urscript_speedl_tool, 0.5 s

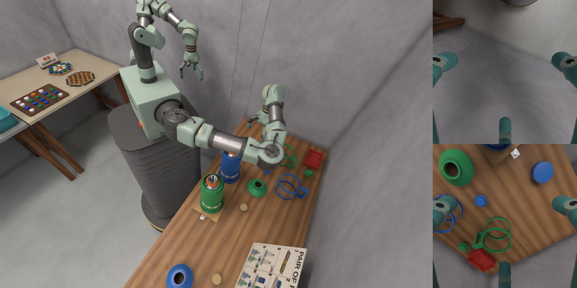R 260 733 676, 0 100 0, 13 0 99, 120, tips 0 -68 147, 59 34 146, -59 34 147. L -117 678 1094, 0 100 0, -92 0 -39, 120, tips 0 68 147, 59 -34 147, -59 -34 147. Base. Camera 1025, 3 78 63, 100 -4 0

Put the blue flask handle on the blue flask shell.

speedl(in_tool([-0.100, -0.082, 0.072, 0.00, 0.00, -1.04]), a=5) # right
rq_move(12) # right
set_thumb([0.000, -0.011, 0.000]) # right
set_index([0.010, 0.006, 0.000]) # right
set_middle([-0.010, 0.005, 0.000]) # right
speedl(in_tool([0.000, 0.000, 0.000, 0.00, 0.00, 0.00]), a=5) # left
rq_move(39) # left
set_thumb([0.000, 0.000, 0.000]) # left
set_index([0.000, 0.000, 0.000]) # left
set_middle([0.000, 0.000, 0.000]) # left
set_base([0.000, 0.000, 0.000])
